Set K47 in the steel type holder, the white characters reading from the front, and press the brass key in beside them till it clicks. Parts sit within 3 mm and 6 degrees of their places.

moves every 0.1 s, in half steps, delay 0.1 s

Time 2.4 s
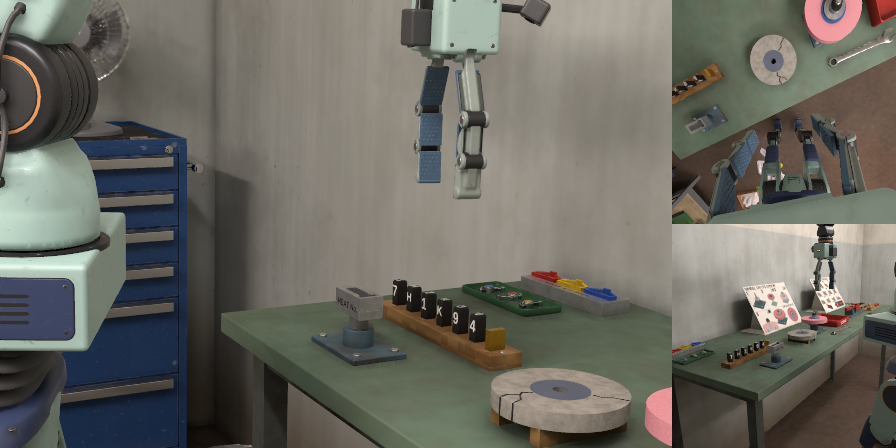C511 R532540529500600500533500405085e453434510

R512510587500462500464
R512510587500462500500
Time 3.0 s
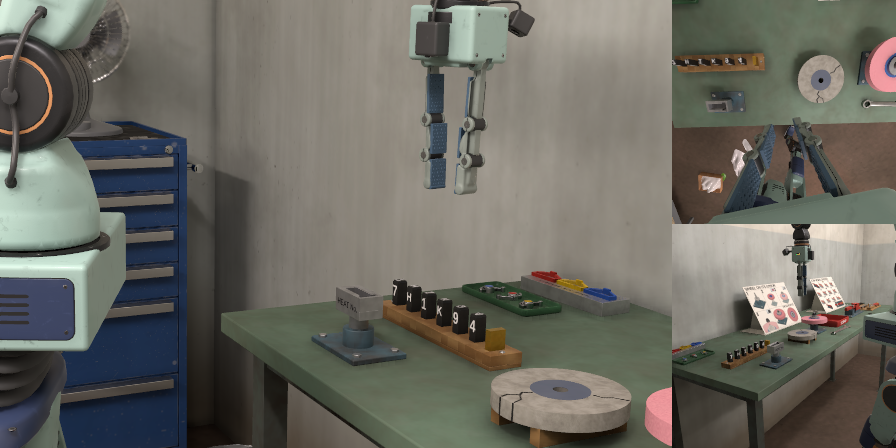C511 R535543557500600500569500428034e466438515

R512518583500462500500
R512522585502462500500
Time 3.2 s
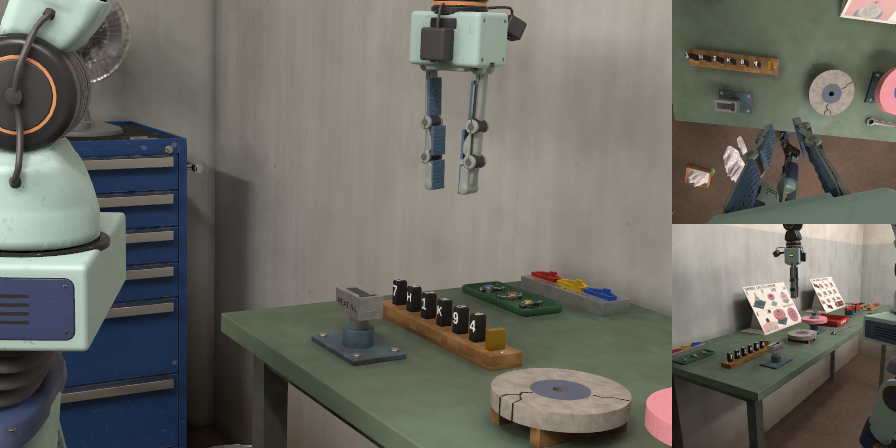C511 R536545566500600500579500438034e470441518

R512524583502462500500
R510526581500462498500
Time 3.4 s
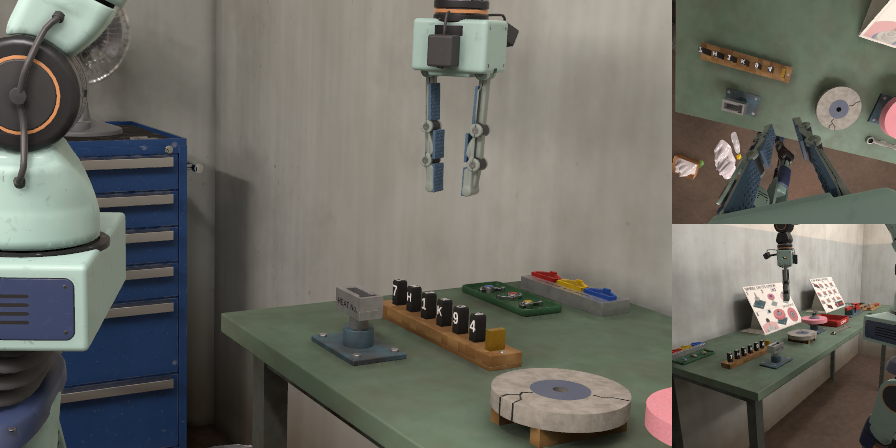C511 R537547575500600500587500450034e476444522

R510530579500464498500
R510534577502464500500
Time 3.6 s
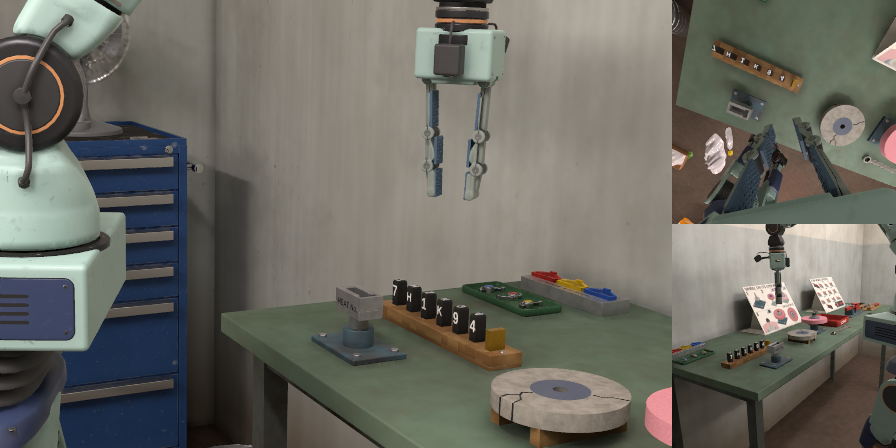C511 R538550584500600500593500463034e481448526

R510540577502462500500
R510546575500462498500
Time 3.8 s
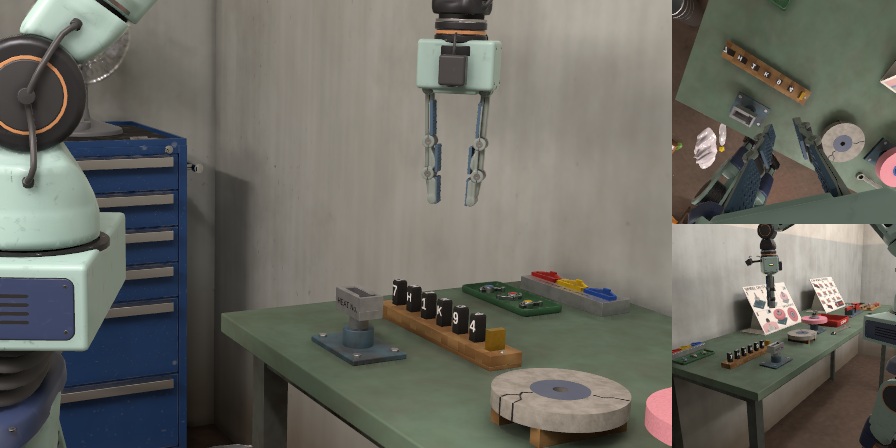C511 R539553593500600500597500476034e485453531

R509550571500462498500
R509558563502462500500
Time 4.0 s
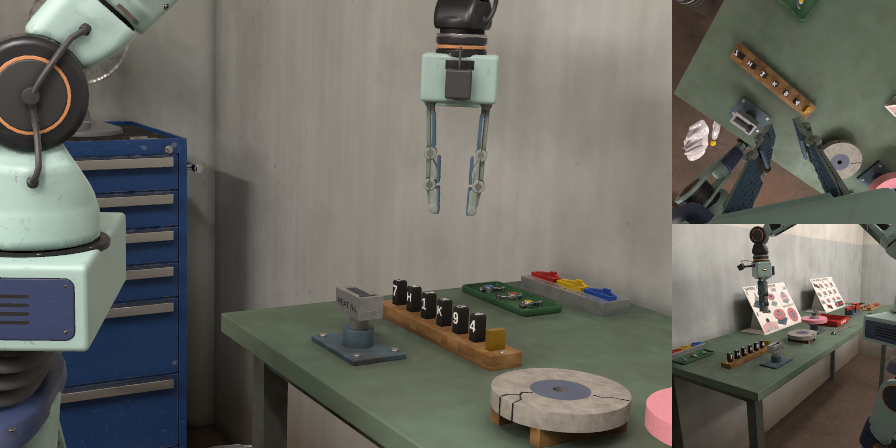C511 R540558601500600500600500490034e489459536

R508566555502462500500
R505568540502462498500
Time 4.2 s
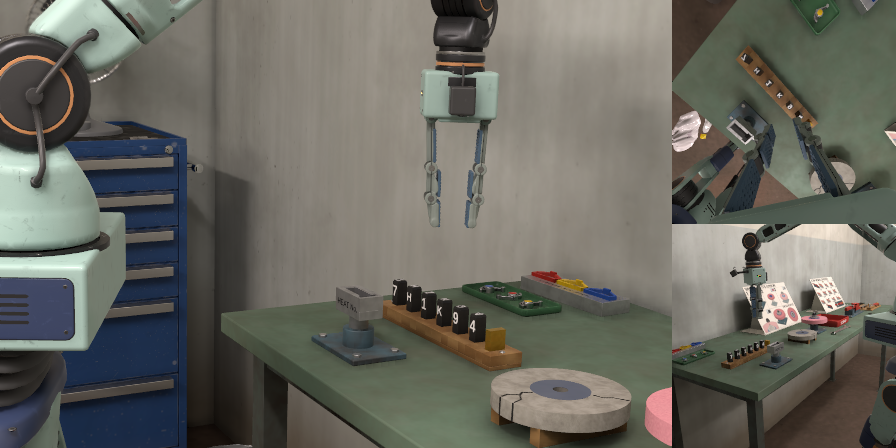C511 R541564608499600500600501505034e493465541

R504566532502462498500
R503556518500462500500
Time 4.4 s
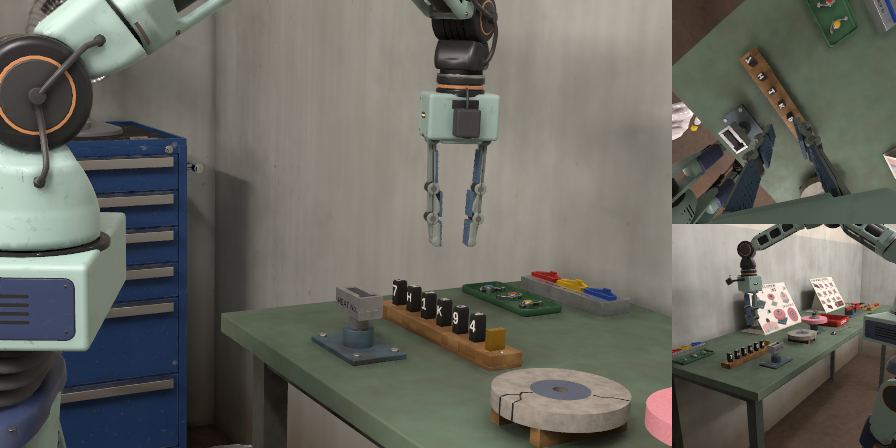C511 R542572613500600500598500519034e496471545

R501546510500464500500
R500534504502470500500
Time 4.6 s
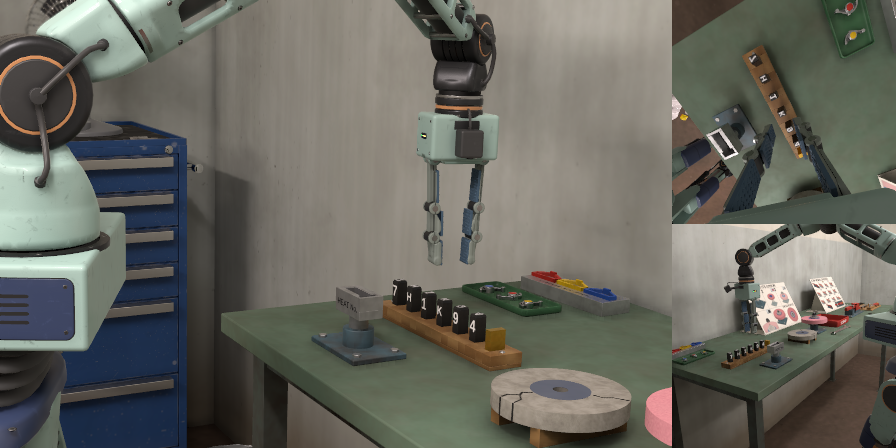C511 R542578615500600499594501533034e498475547

R500520500502478498500
R500510498
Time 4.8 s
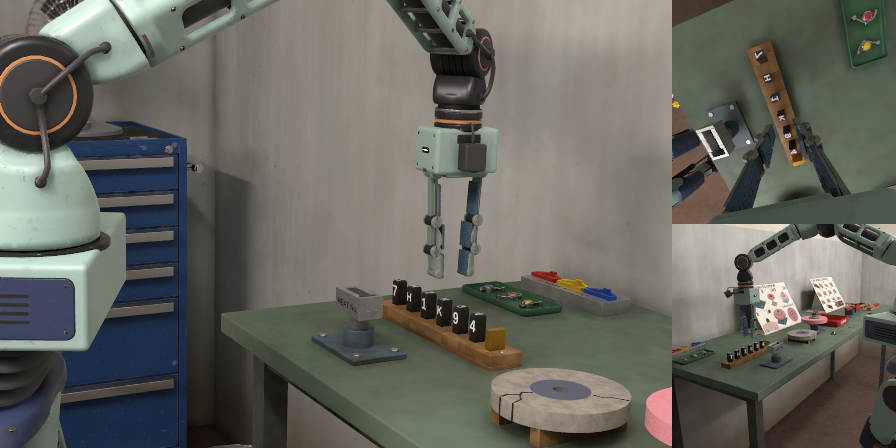C511 R542582616500600500590500544034e500478547

hold
R500500500500500500500
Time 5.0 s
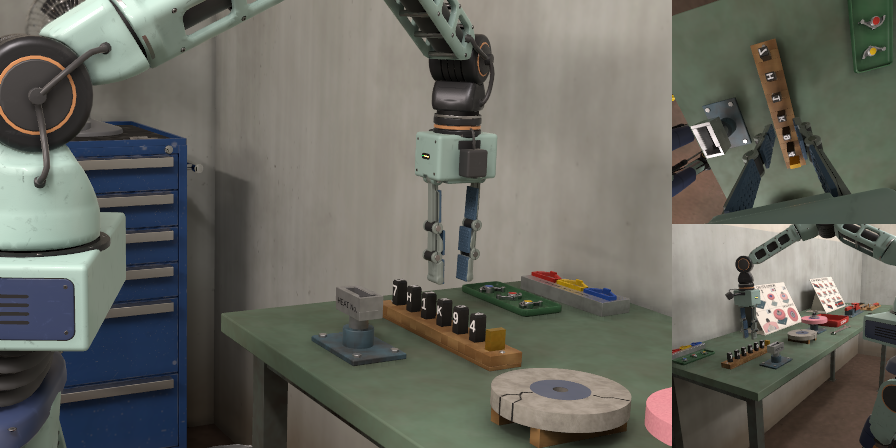C511 R542584616500600500588500548034e500478547

hold
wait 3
R498512500
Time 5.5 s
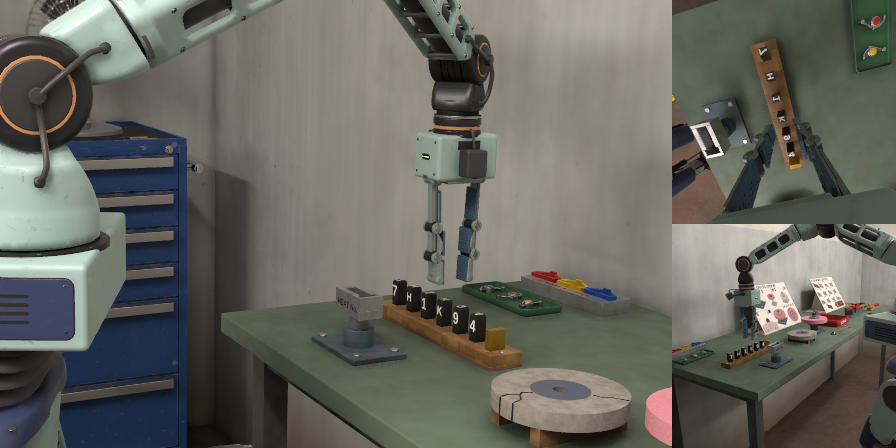C511 R542584616500600500588500548034e500478547

R496528500e510516501
R496542500
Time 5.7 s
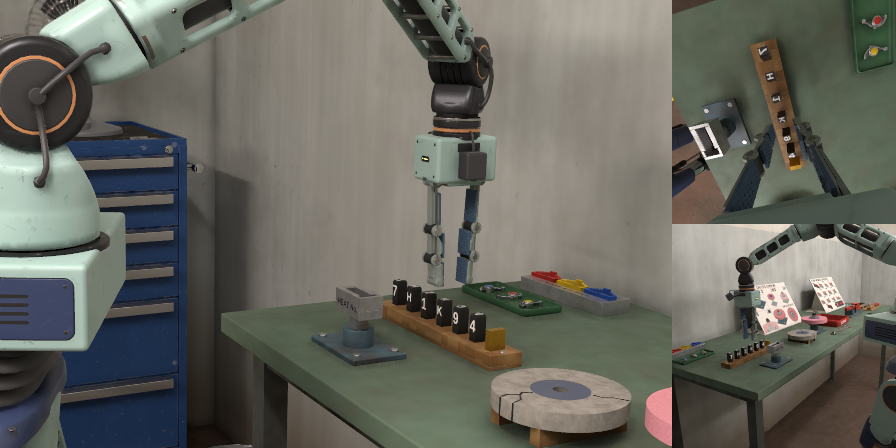C511 R542585616500600500588500548034e500478547

R498544502500502500500
R498536502
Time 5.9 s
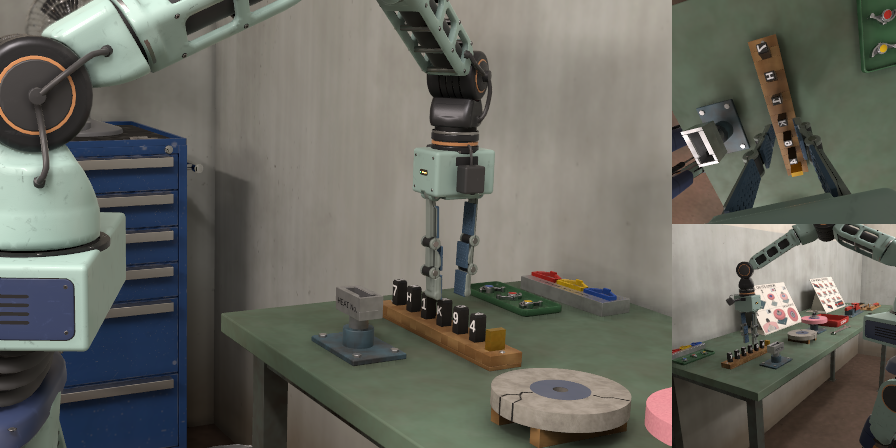C511 R541591616500600500588500548034e502482548

R498524500
R500512498
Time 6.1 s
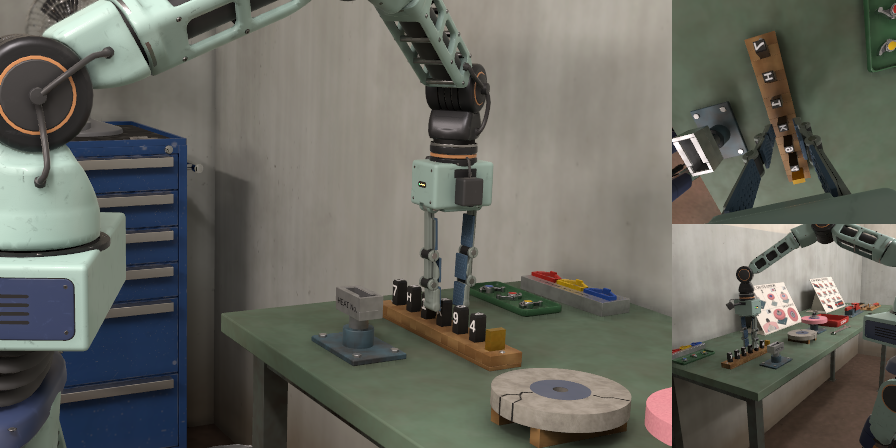C511 R541594616500600500588500548034e502483548

hold
hold
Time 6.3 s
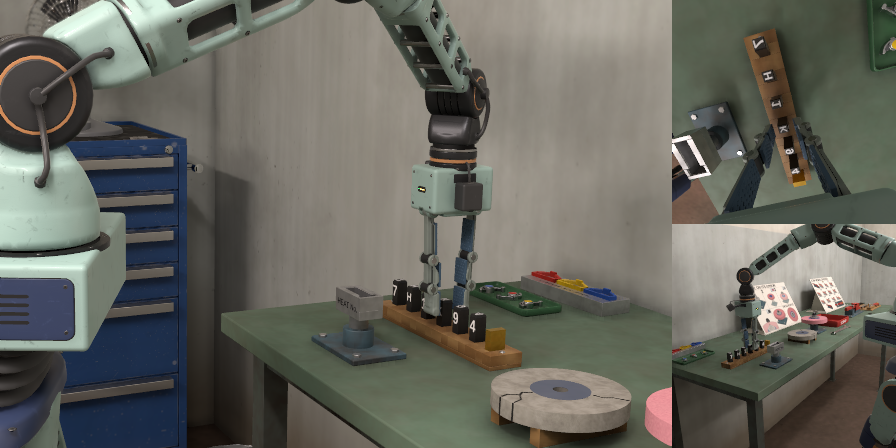C511 R541595616500600500588500548034e502484548

R500500500500500500466
hold
hold
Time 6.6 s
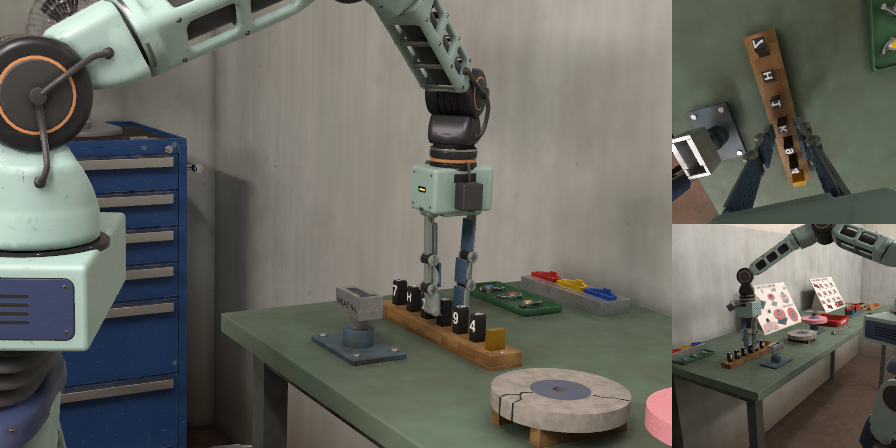C511 R541595616500600500588500548032e502484548

hold
hold
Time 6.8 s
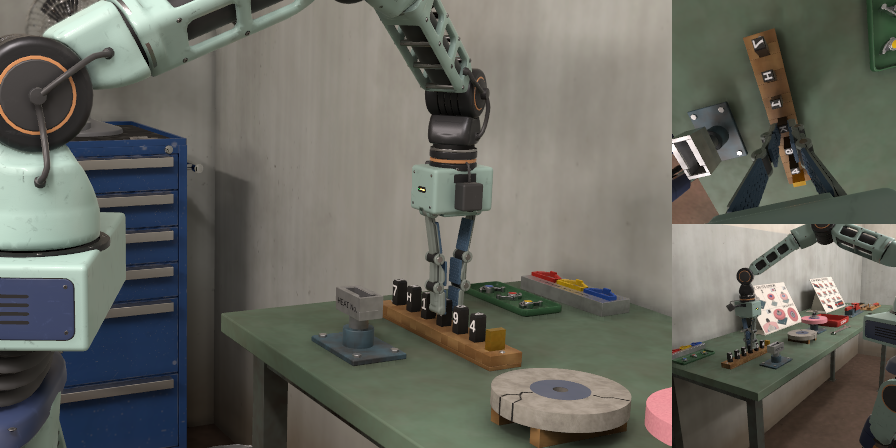C511 R541595616500600500588500548015e502484548

hold
hold
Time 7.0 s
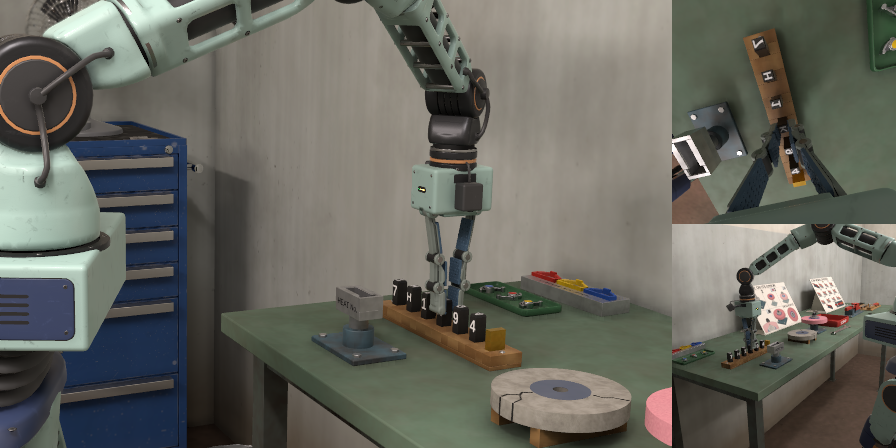C511 R541595616500600500588500548015e502484548

hold
R500482500
R500462500
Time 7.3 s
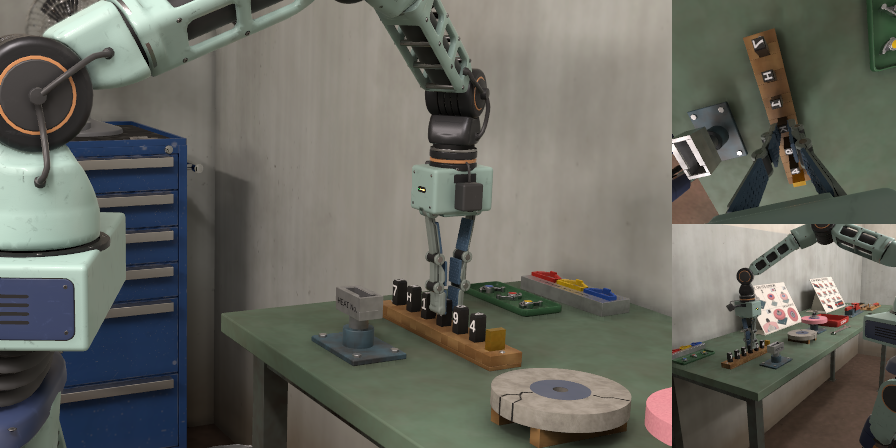C511 R541595616500600500588500548015e502484548

R498434500
R492416497
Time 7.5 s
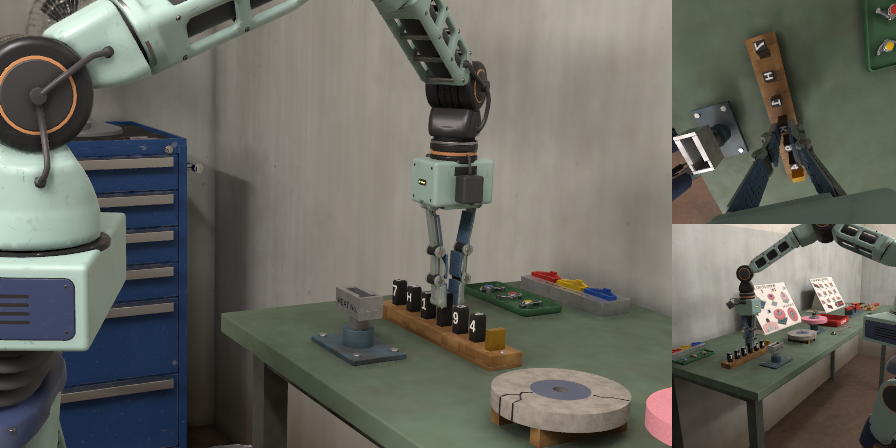C511 R541591616500600500588500548015e501482548

R469412488
R444416478
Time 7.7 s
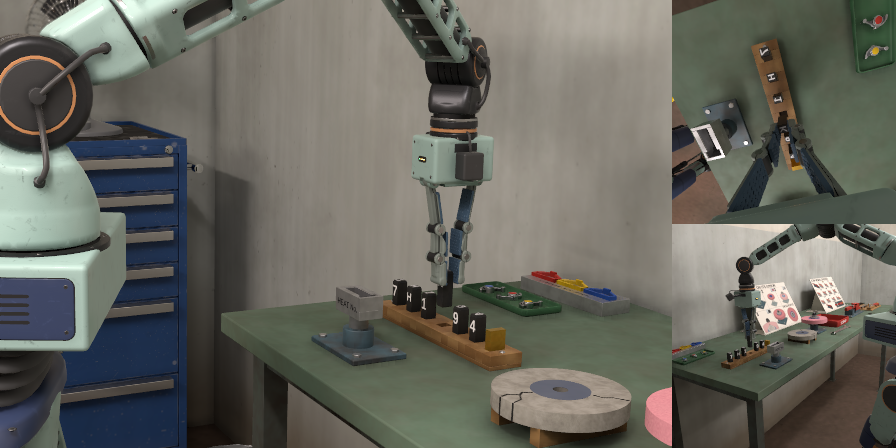C511 R540582615500600500588500548015e499477546

R424434470
R410452467
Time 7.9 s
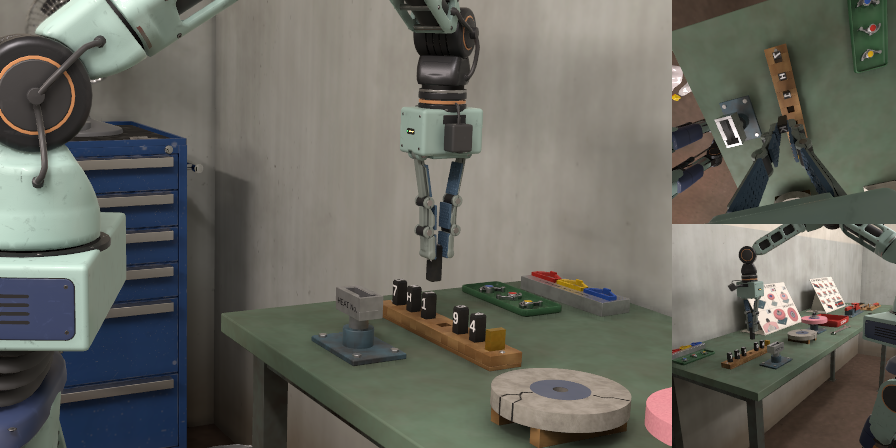C511 R533571612501600501588499548015e493464540

R405476463
R410494465
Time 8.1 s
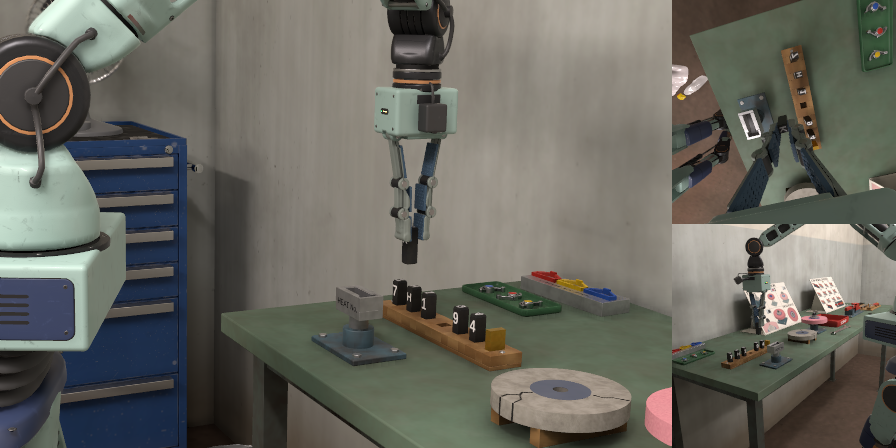C511 R525568609501600500588499548015e490460538

R432518473
R457536483
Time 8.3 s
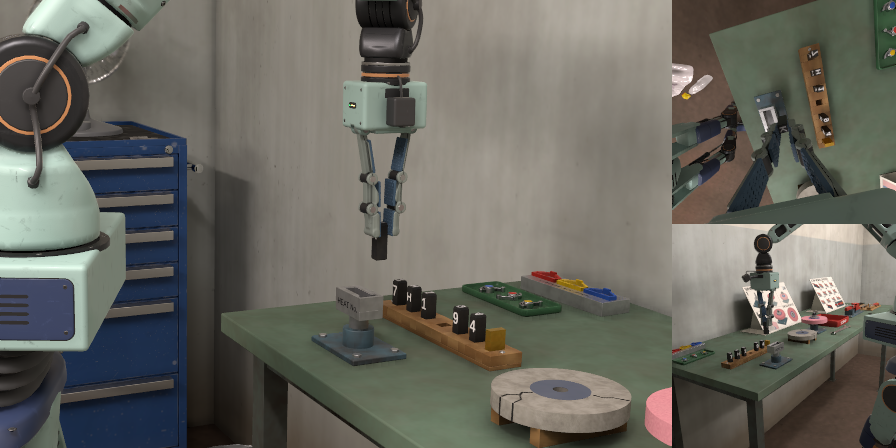C511 R515567605501600500588499548015e484454535

R479538492500498502500
R494530498
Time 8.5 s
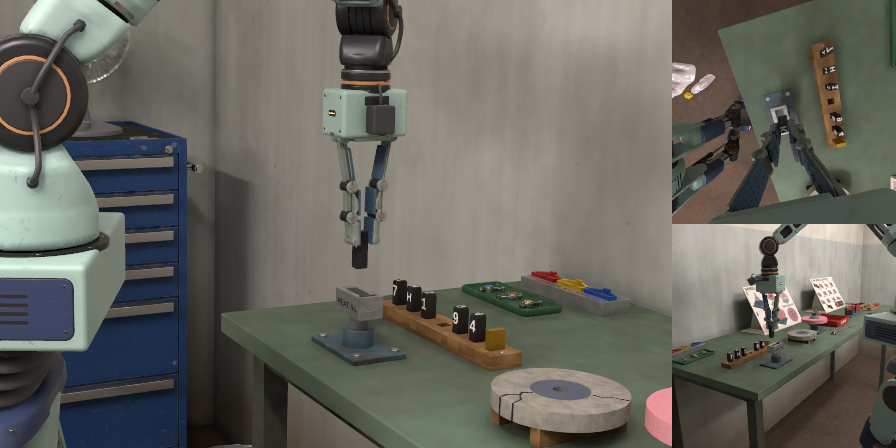C511 R510570603501600500588499548015e483453535

R500516500
R500506500
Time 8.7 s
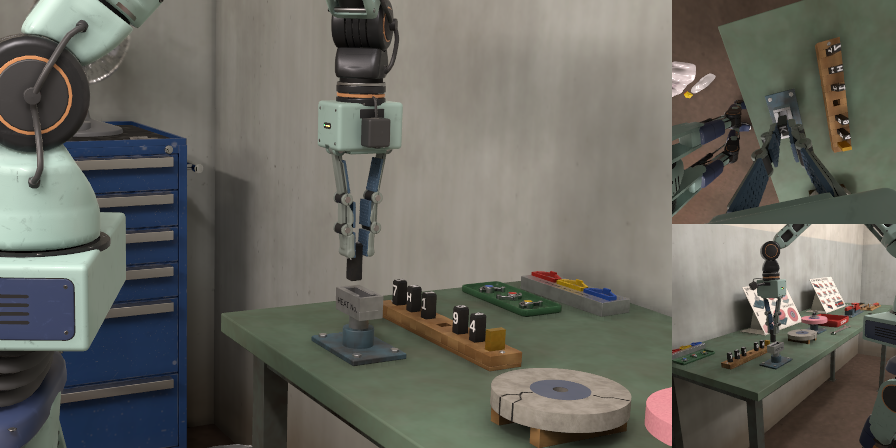C511 R509574603500600500587500548015e484454536

hold
hold
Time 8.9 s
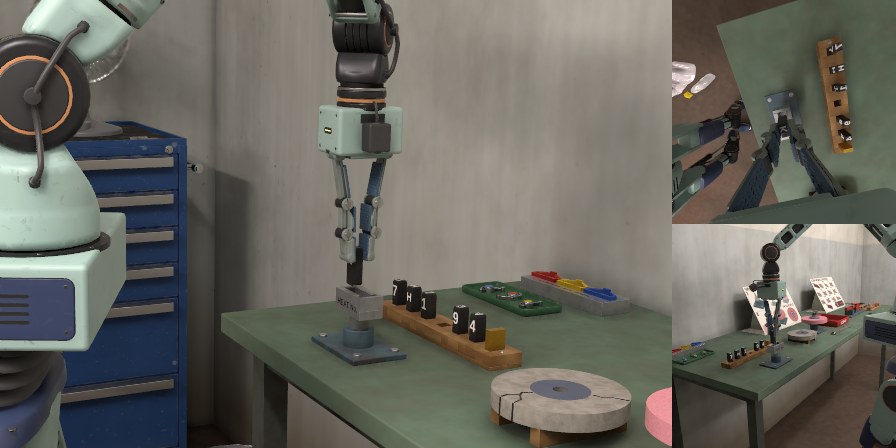C511 R509575603500600500587500548015e484454536

hold
hold
R500498500
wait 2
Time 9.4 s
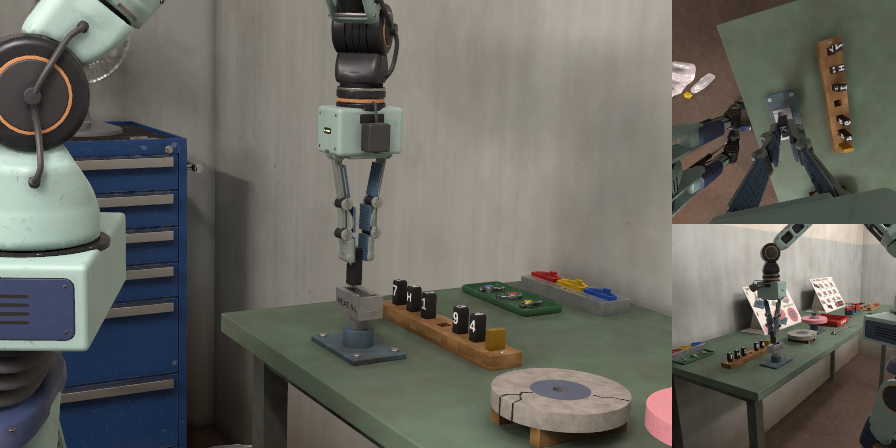C511 R509575603500600500587500548015e484454536

hold
R500502500
R500504502
R500508502
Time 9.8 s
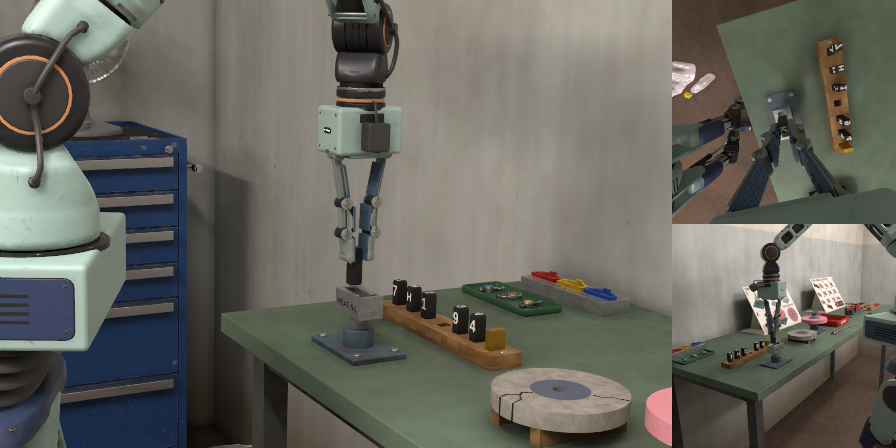C511 R509575603500600500587500548015e484454536

R500510502
R498510502
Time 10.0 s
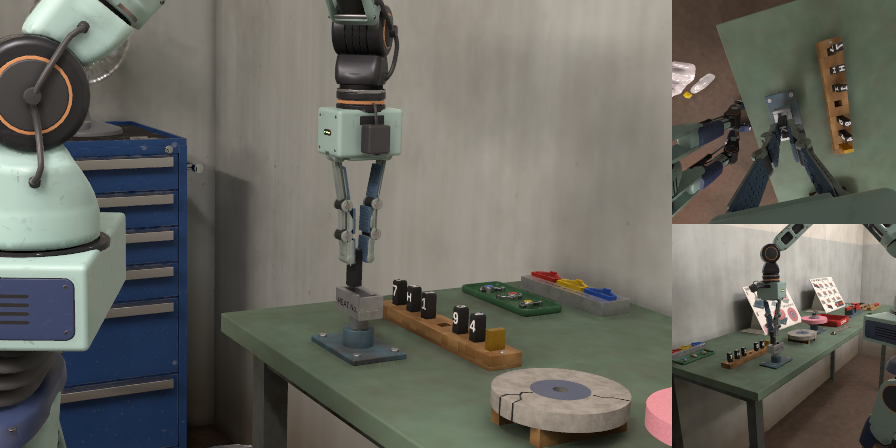C511 R509576603500600500587500548015e485454536

R498510502
R498512502
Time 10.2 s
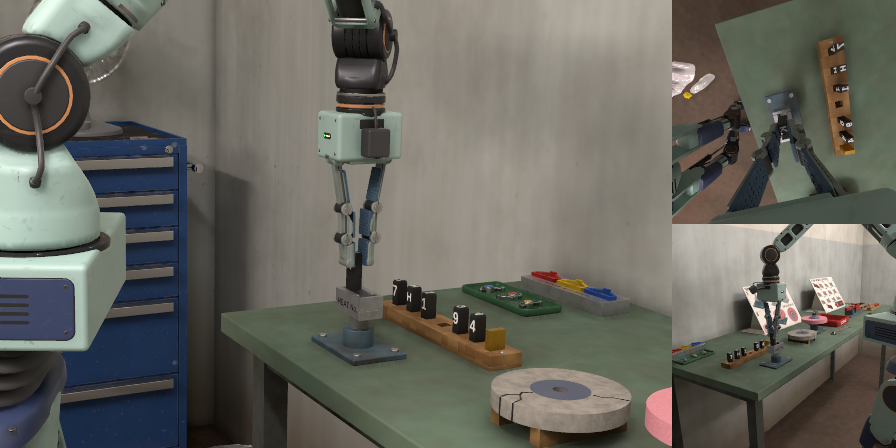C511 R509577603500600500587500548015e485455536

R500512502
R500510502
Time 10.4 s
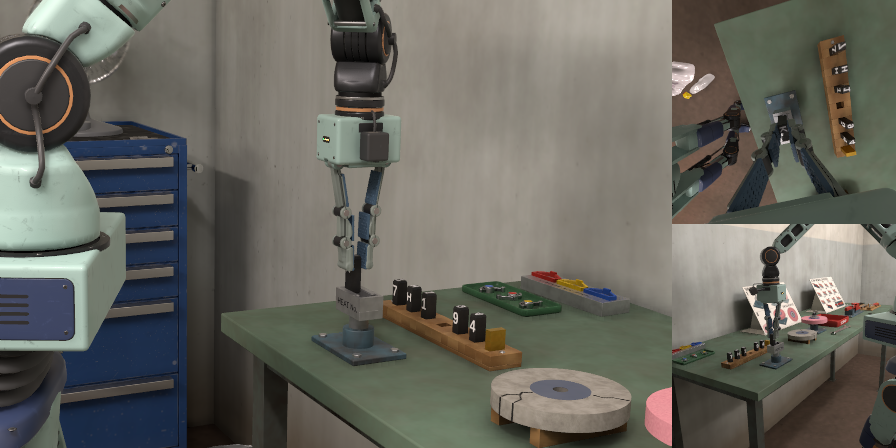C511 R509578604500600500587500548015e485455537

R500508502
R500508500
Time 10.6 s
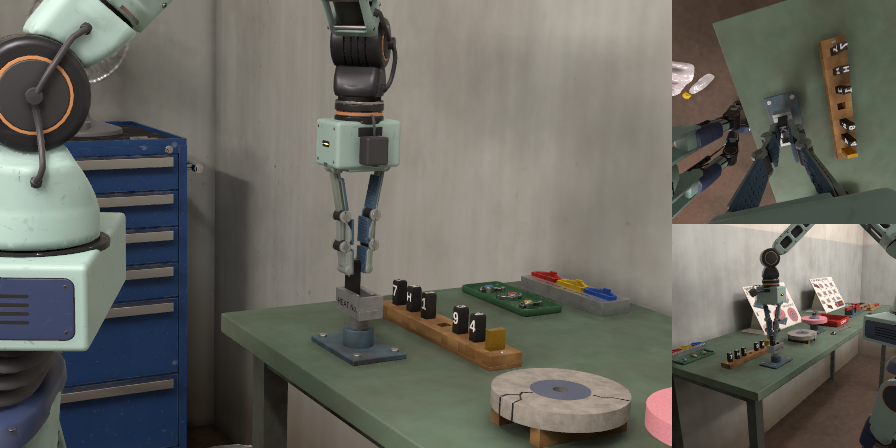C511 R509579604500600500587500548015e486456538

R500506500
R498504500500500500519
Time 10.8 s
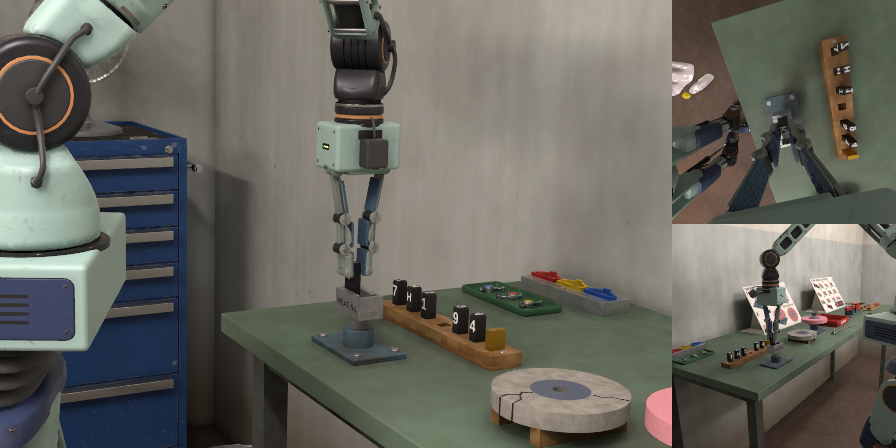C511 R509580604500600500587500548015e486457538

hold
hold
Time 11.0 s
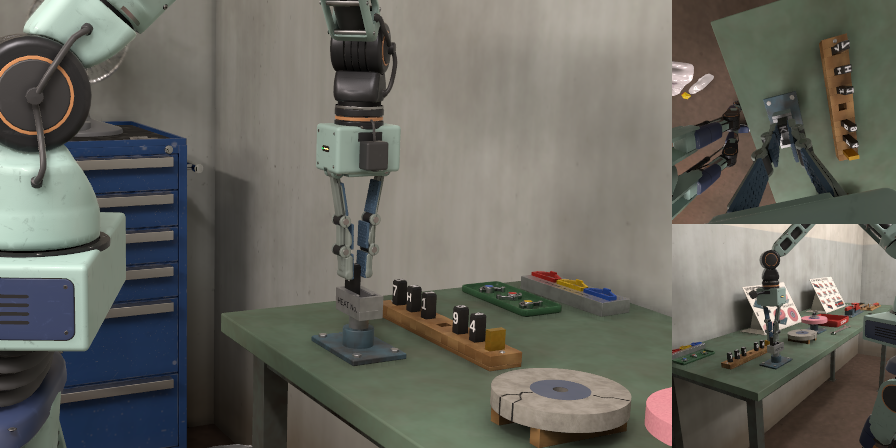C511 R509581604500600500587500548016e486457538

hold
hold
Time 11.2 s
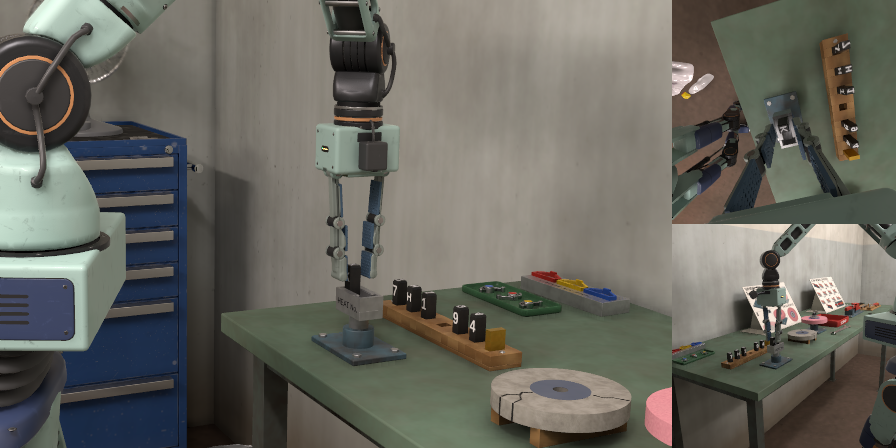C511 R509581604500600500587500548034e486457538

hold
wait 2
R500484500
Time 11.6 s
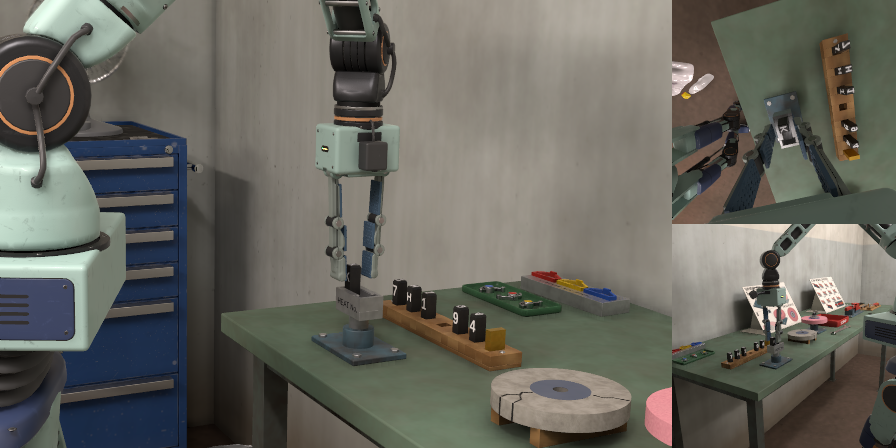C511 R509581604500600500587500548034e486457538

R502468500
R514460499e499492482
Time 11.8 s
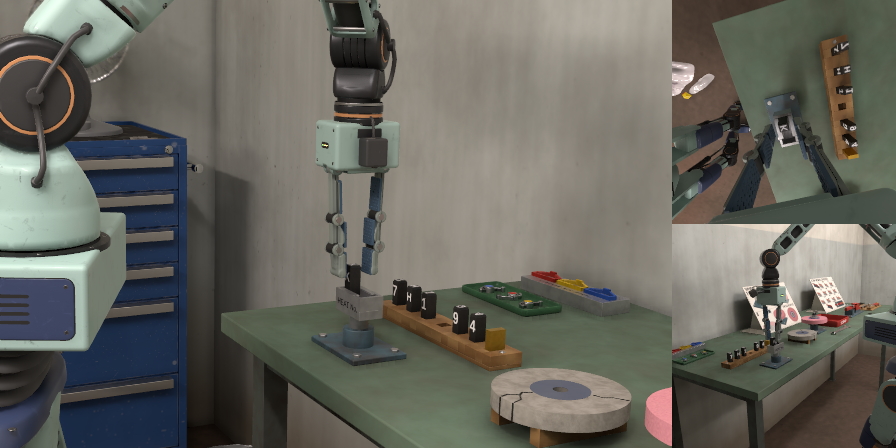C511 R509578604500600500587500548034e486456538

R533464494
R563478489
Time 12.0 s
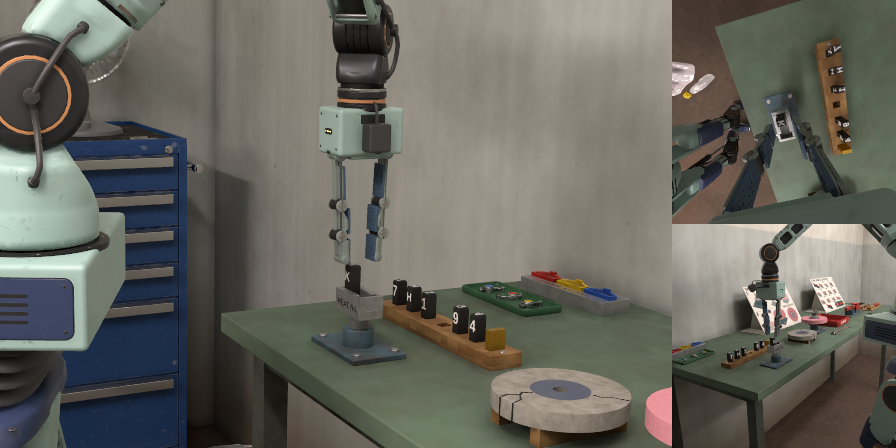C511 R511574604501600500587499549034e485455536

R587492486500502502500
R601506486
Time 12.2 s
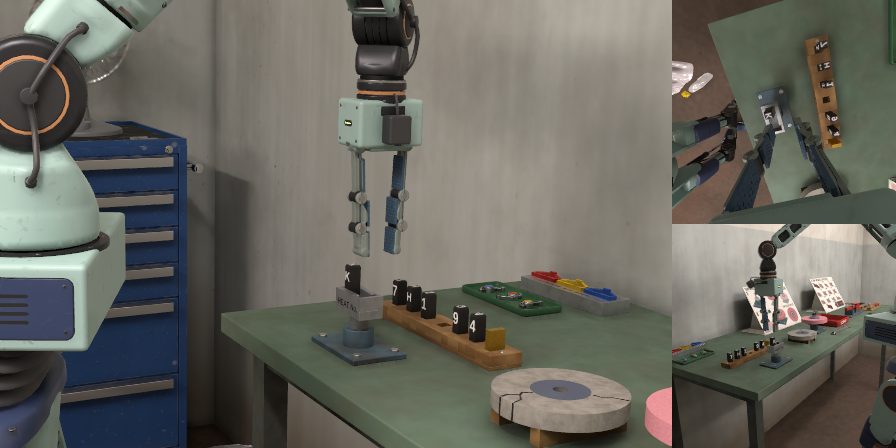C511 R519572603500600500588500548034e487456534

R606518484
R604532484
